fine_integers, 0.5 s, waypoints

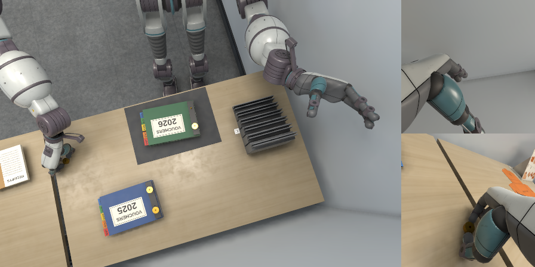R 518 -515 -3, 2 -2 -100, 77 -64 3, 14, tips 24 34 133, 26 82 135, 9 55 92. L 574 372 523, 81 -17 56, -22 -97 2, 119, tips 21 14 152, 30 -130 154, 6 -130 154. Base. Camera 703 12 1189, -19 3 -98, 13 99 1
51791,-51512,-329,28188,13213,141,1351,2417,3432,13285,2577,8181,13474,883,5465,9245,57396,37171,52349,13794,-1277,25836,11900,2141,1351,15194,2993,-12958,15360,578,-13010,15448,0,0,0

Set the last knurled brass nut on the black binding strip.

51780,-51476,-433,28195,13214,135,653,2419,3785,13382,2636,7704,13524,885,5469,9217,57417,37147,52372,13789,-1283,25841,11900,2135,1348,15195,2993,-12955,15362,578,-13005,15449,-4,8,1
